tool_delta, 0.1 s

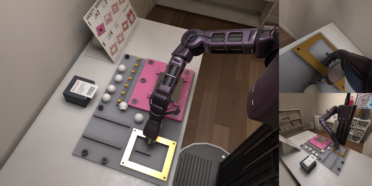R 100 913 403, 1 100 8, -33 8 -94, 34, tips 13 16 104, 20 62 105, 5 63 106, -8 34 56, -18 33 50. Base. Camera 943, 3 82 57, 100 -4 0

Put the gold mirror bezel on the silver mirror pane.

R500500500500500500489t500505500i500495500m500494500l500500500 B500500500
